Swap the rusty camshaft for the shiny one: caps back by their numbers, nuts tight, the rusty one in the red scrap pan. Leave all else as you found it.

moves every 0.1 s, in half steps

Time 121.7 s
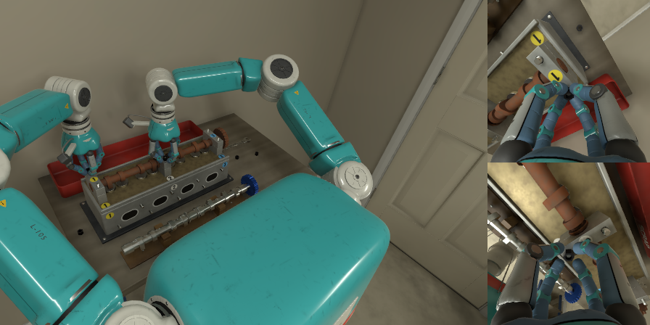C540 R463643416500600500564500577021t500483624i517500624m500517624r483500624e533583434 L419643396500600500432500427009t500511623i511500623m500489623r489500623e415584323

R502498499501498502500t500506500i495500500m500494500r505500500 L502494499500504500500t500492496i488500494m500512494r511500494
R502498499501496502500i494500500r506500500 L502494499500506500500t500497499i496500498m500504498r504500498
R502498499500494500500t500507499m500493499 L500496500501506502500t500501500i501500500m500499500r499500500
R502498499500490500500t500505499i494500499m500493499r506500499 L502496499501508502500t500502500i502500500m500498500r498500500
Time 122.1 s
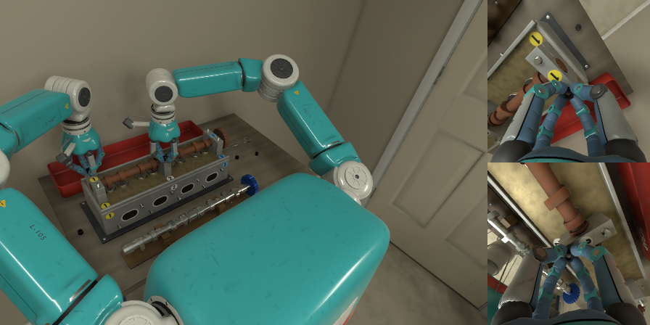C540 R463643416500600500562500579011t500488624i513500624m500513624r487500624e533583434 L419642396500600500429500429012t500512624i513500624m500487624r488500623e415584323

R502498499500476500500t500501499i498500499m500498499r506500499 L502496499500522500500t500503500i503500500m500497500r497500500
R502496499500456500500t500504498i496500498m500495498r504500498 L502498499500540500500t500504499i504500499m500496499r496500499
R500498500500426500500t500508496i490500495m500490494r509500495e500512506 L502498499500566500500t500504499i504500499r496500500
R500498500500402500500t500512494i484500491m500484491r514500491 L502498499500590500500
